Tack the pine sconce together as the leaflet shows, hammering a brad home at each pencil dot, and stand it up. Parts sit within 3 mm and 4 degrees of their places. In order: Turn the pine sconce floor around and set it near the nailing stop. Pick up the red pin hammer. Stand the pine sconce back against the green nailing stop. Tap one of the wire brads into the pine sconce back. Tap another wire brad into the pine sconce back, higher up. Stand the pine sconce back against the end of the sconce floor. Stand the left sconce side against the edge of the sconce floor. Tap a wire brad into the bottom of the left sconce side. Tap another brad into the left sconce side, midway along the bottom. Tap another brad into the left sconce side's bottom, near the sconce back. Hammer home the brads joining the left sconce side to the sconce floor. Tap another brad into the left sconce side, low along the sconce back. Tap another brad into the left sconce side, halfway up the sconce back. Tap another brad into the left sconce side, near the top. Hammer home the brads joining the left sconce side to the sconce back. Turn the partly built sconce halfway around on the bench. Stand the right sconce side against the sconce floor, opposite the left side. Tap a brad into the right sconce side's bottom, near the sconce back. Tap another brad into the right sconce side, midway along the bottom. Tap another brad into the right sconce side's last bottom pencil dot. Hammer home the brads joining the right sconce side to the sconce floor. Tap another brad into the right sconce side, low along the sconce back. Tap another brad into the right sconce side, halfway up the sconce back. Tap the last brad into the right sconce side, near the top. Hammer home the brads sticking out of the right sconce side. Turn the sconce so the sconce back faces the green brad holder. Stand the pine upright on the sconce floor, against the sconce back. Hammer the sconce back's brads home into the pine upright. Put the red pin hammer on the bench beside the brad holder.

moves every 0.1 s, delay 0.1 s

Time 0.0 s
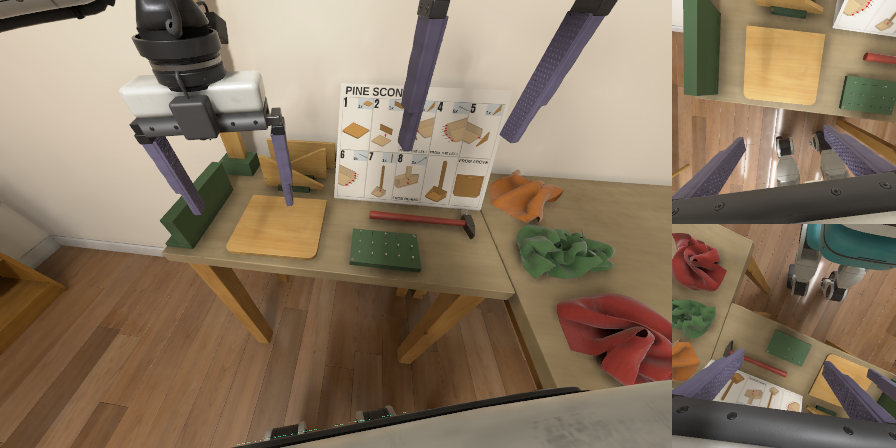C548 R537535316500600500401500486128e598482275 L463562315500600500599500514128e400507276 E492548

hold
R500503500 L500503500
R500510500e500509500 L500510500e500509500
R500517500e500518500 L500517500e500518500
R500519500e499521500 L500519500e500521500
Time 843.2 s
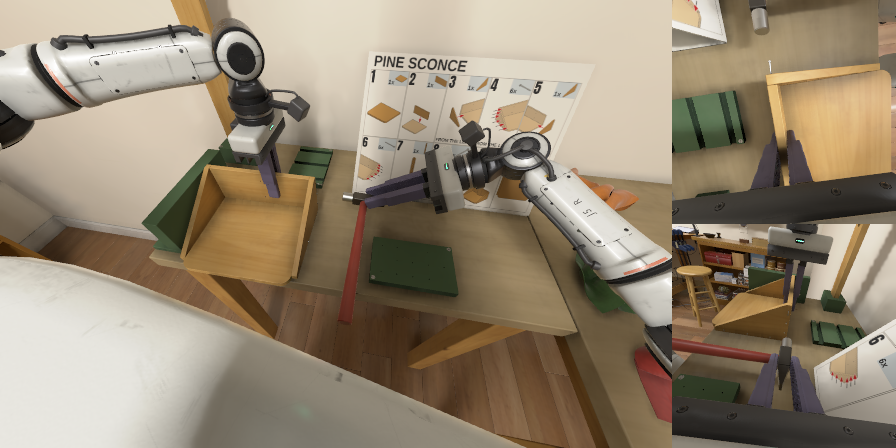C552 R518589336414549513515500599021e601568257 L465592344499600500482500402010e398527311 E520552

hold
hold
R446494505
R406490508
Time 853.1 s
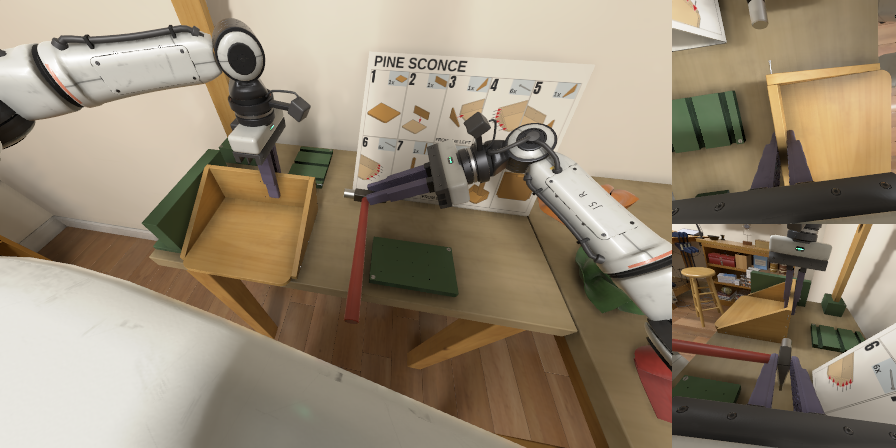C552 R518585336414549511513500599020e600566259 L465592344499600500482500402010e398527311 E520552

R517489497
R496495500
R444494506
R407490508
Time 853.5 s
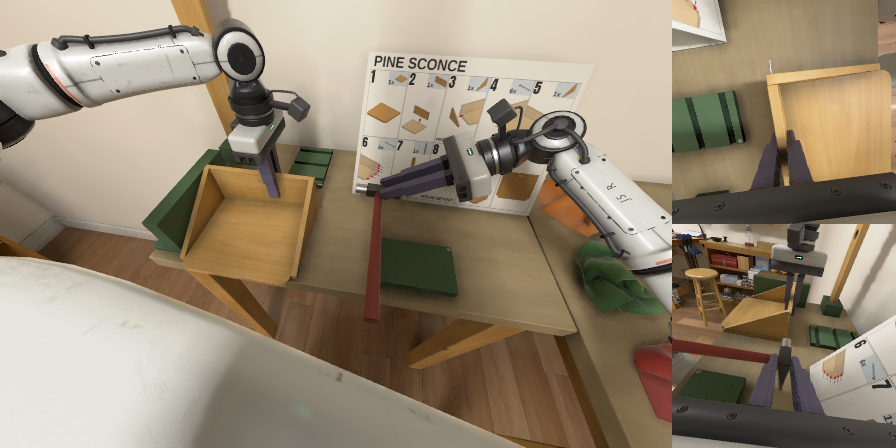C552 R520581336414549511513500599020e603564258 L464592344499600500482500402010e398527311 E520552

R457495502
R527500496
R552509495
R555505496
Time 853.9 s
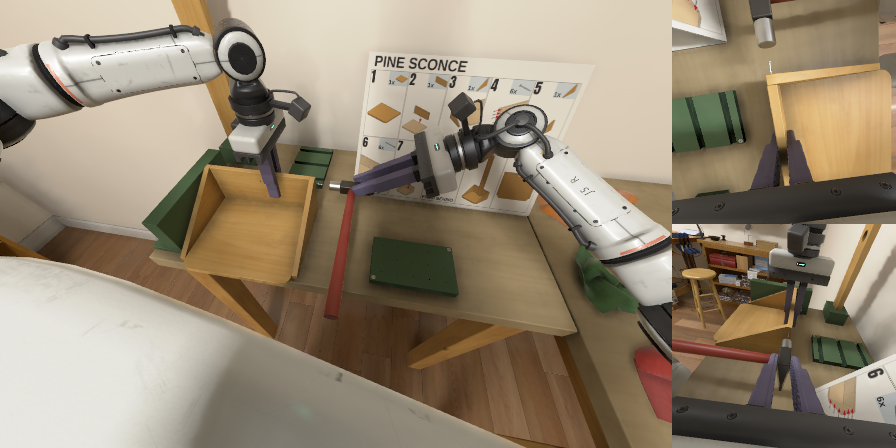C552 R512580336414550511513500599021e598563263 L465592344499600500482500402011e398527311 E520552

R531503497
hold
hold
R500499500
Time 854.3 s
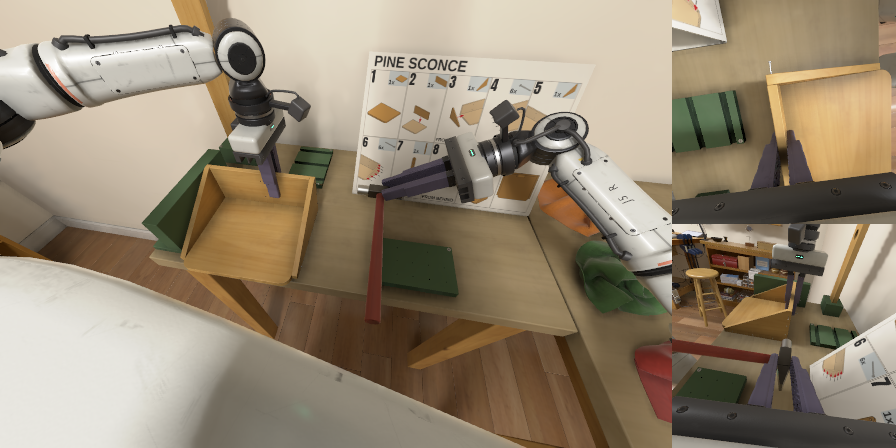C552 R523581335414549511512500599021e603564258 L465592344499600500482500402010e398527311 E520552

R495499501
R470496503
R445494505
R452494503
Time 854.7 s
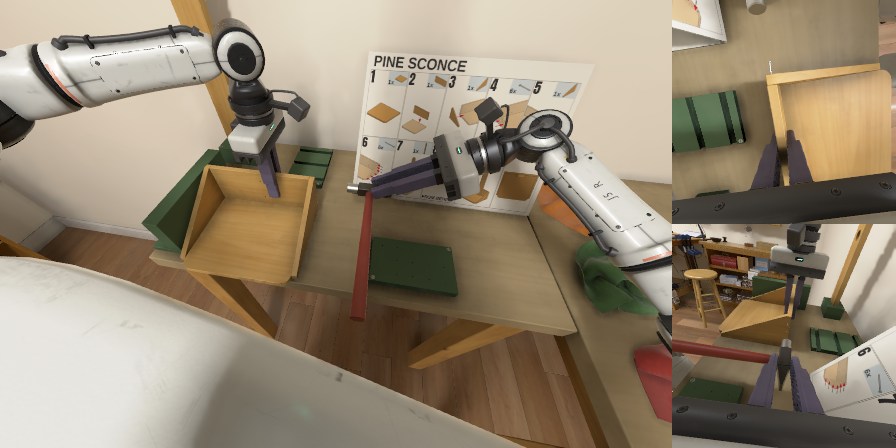C552 R514580336414549511512500599021e601564260 L464592344499600500482500402010e398527311 E520552

R474496502
R488498501
R491499500
hold
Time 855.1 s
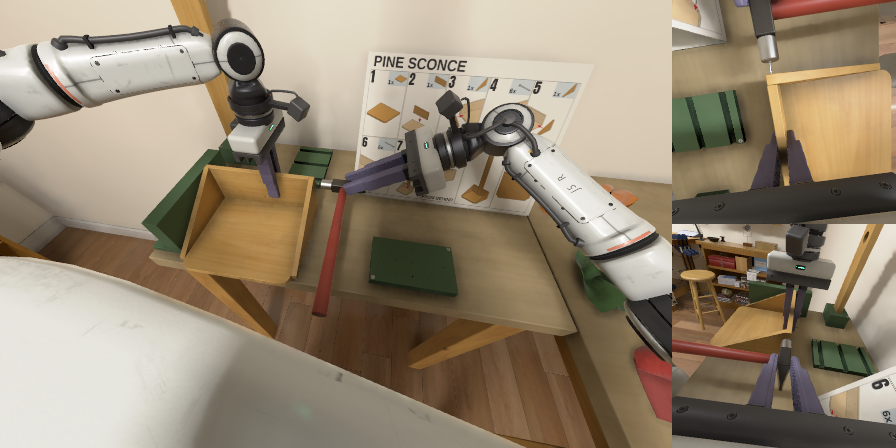C552 R504579337414550511513500599020e595563265 L464592344499600500482500402010e397527311 E520552

R492499500
hold
hold
R533504497500502502500
R567508494500503502500
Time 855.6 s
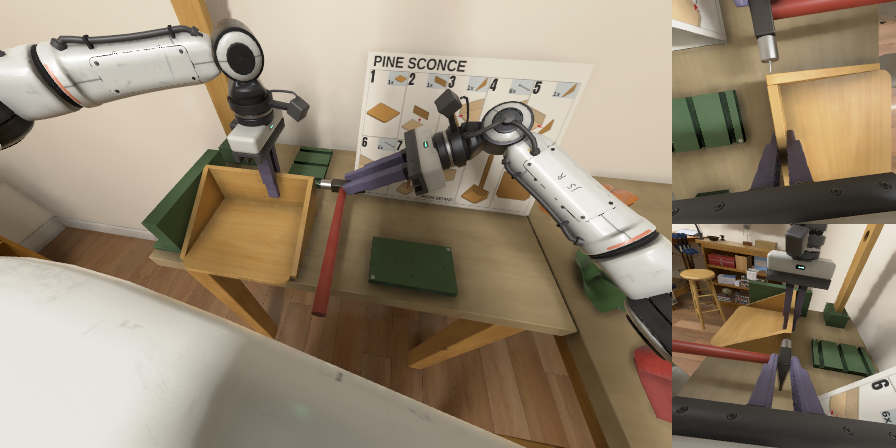C552 R505579337414550511512500599020e595563265 L464592344499600500482500402010e398527311 E520552

R556507495499502501500
R509501498
R445495505
R408490508
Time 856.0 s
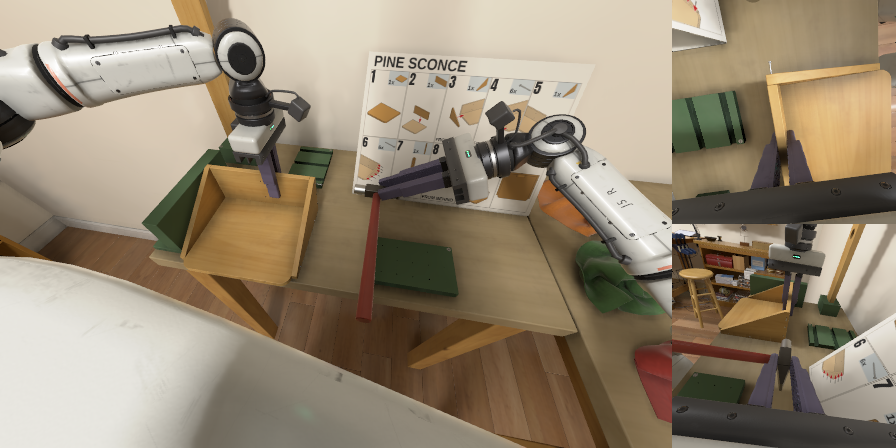C552 R519581336414550514516500599020e603564257 L465592344499600500482500402010e398527311 E520552

R459494502
R527499496
R552507495
R555506496
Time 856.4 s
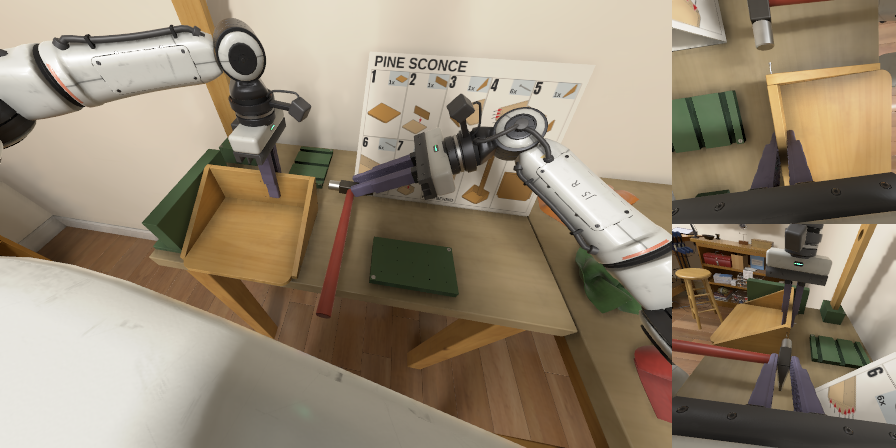C552 R512580336414550514516500599021e599564262 L465592344498600500482500402011e398527311 E520552

R531503497
R510500499
hold
hold
